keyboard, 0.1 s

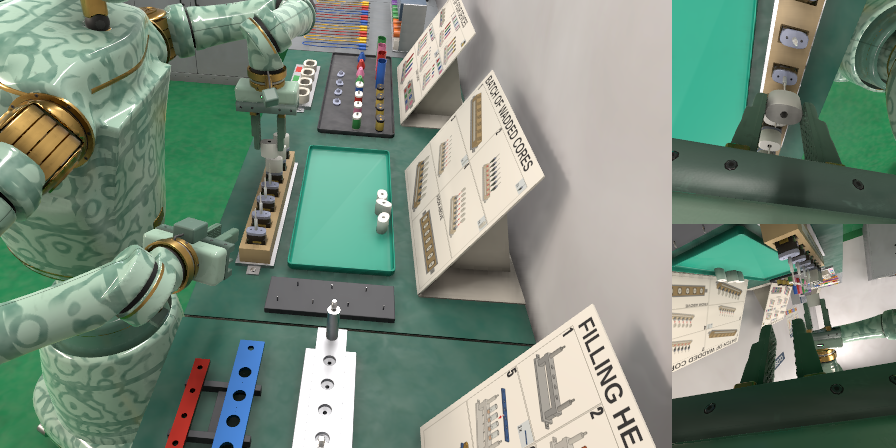R -141 512 640, 31 33 89, -94 -1 33, 18. L -102 520 940, 1 100 0, -100 1 7, 34. Base. Camera 678, 3 60 80, 100 -5 0

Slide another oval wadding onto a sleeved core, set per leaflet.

L> a1 f5 x1
